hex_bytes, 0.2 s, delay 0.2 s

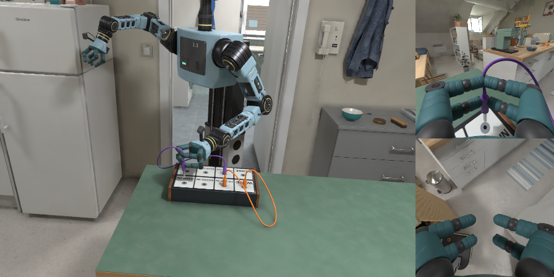R -550 324 1502, -38 84 -39, -72 0 70, 24, tips 19 -20 109, 19 20 109, -19 20 109, -19 -20 109. L -69 520 948, -63 10 -77, -77 3 63, 0, tips 19 5 107, 19 -6 108, -19 -11 108, -19 11 107. Base. Camera 1534, 2 41 91, 100 -5 0

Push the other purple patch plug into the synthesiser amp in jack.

800800800800800800C90800800800800800800800800800800800800800800800800800800FFF800800800800800800800800800800800800800800800
